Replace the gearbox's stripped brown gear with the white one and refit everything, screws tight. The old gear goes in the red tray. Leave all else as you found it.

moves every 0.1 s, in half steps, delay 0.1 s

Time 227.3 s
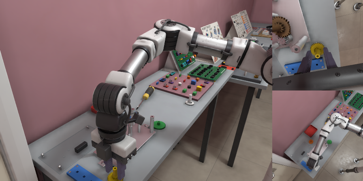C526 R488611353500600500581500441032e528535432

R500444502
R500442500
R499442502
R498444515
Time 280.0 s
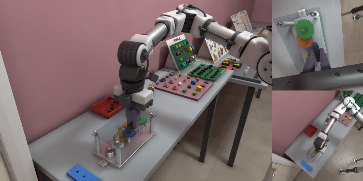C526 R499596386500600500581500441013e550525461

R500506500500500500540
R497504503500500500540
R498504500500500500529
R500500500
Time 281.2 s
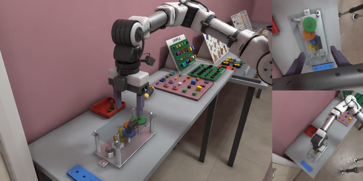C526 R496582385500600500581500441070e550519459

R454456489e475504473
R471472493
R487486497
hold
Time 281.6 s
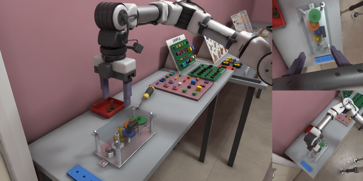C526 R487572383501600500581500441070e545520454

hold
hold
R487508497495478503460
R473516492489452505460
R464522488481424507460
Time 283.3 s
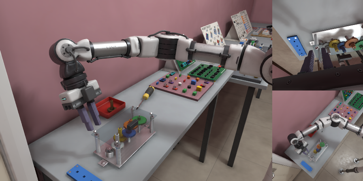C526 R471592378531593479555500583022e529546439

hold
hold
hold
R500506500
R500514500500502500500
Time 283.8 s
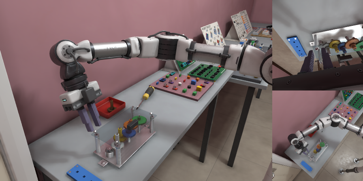C526 R471592378531593479555500583022e529546439

R500520500
R500518500500502500500
hold
R500504500
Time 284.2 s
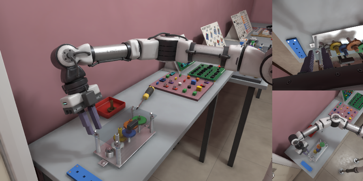C526 R471596378531593479556500583022e529548439

hold
hold
R500502500500500500497
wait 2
R502502500502500500497
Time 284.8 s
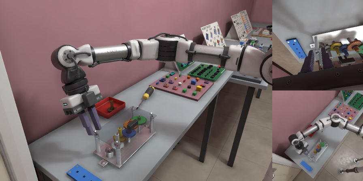C526 R471596378531593478557500582019e529548439

hold
R502502500500500500497
hold
R500502500500500498497
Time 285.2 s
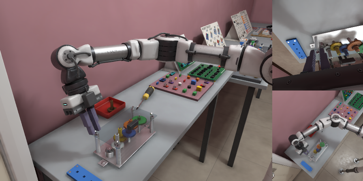C526 R471596378531593479557500582013e529548439

hold
R500502502500500500497
hold
hold
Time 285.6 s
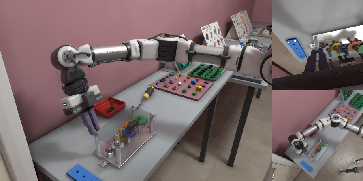C526 R471596378531593478557500582008e529548439

R500502500506500507500
R502500500515500519500
R502498500521500528500
R502498500522500531500
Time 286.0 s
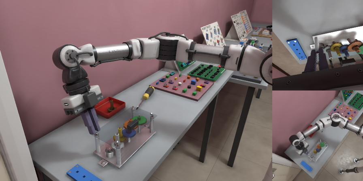C526 R471596378526595482557500582008e530547441

R501496498523500533500
R501496498523500533500
R501496498523498533500
R502498500523500533500
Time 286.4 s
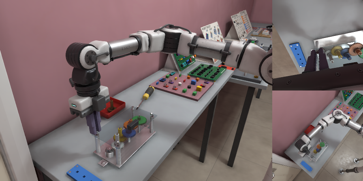C526 R471595377503600498557500582008e533540444

R502498500523500533500
R501500498523500533496
R501500498521500534500
R501500498523500533500
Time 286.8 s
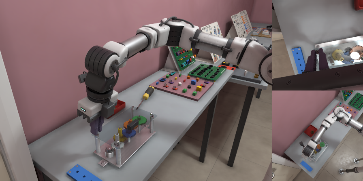C526 R472595377480597514557500582008e534534445

R502500500517500525508
R501500498509500512500
R500500500503500503500
hold
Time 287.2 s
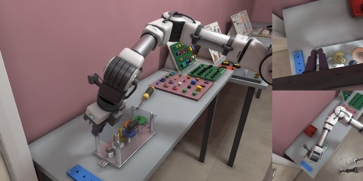C526 R472595377464590524557500582008e534529443

hold
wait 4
R500502502
hold
hold
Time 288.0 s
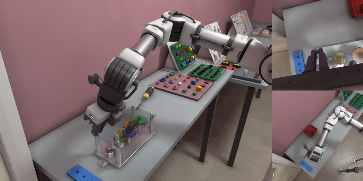C526 R472595377464590525557500582008e534529443

hold
R500500500500500500513
hold
hold
hold
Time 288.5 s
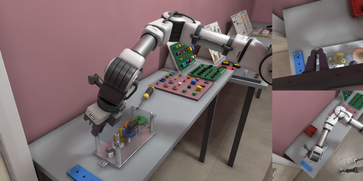C526 R472596377464590524556500583009e534529443

hold
hold
R500490500500502498500
R502470500497504495500
R509458494488510485500
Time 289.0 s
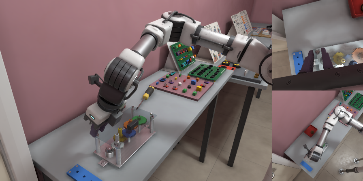C526 R472595377464590525557500582021e534529443

R522464488478518470500
R530480482470526462500
R536494479465528461500
R537498476462528462500
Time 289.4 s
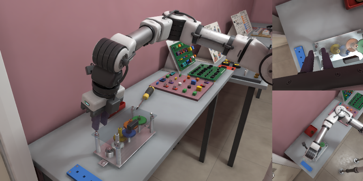C526 R475589376479596518564500577021e534529443

R537500476460528465500
R537502474458528465500
R538504472457528468500
R533512475463524474500
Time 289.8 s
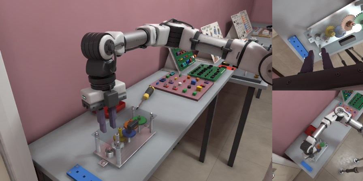C526 R483588370508599489579500561021e535538448

R522524482473518482500
R512526489485510489500
R505516495
hold
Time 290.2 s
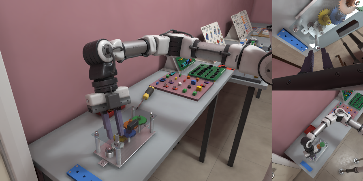C526 R488592367519593468587500550021e538548453

hold
hold
R502504500502518501500
R506508499507538502500
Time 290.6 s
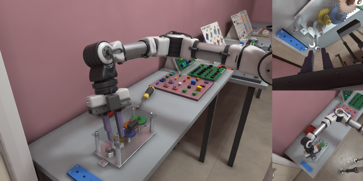C526 R488592366519593468587500549021e538549453

R506510499509550504500
R504508499509548504500
R502512500505536503500
R502516500502520501500
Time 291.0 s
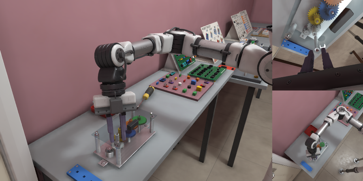C526 R489594366508595469597500523021e540546456

R500512500500508500500
hold
R500502500
hold
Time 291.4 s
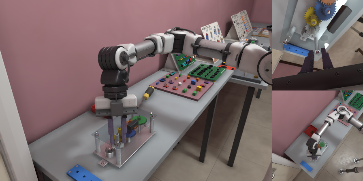C526 R489596366504595469599500514021e541546457

hold
R500502500502500500497
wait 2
R500502500500500500496
hold
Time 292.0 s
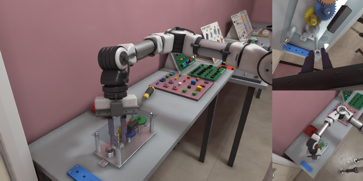C526 R489596366504595470599500514018e541545457

R500502500500500500497
hold
R502502500500500500497
hold
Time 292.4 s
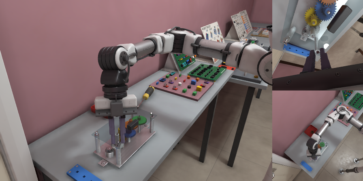C526 R489596366504595470599500513012e541545457

R502502500500500498497
hold
R500502500500500500497
hold
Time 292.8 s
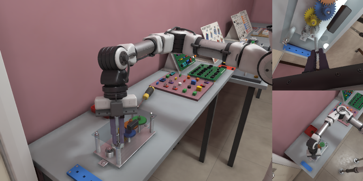C526 R489596366504595469599500513008e541545457

hold
R500502500506500500500
R500500500519500501500
R500500498530500503500
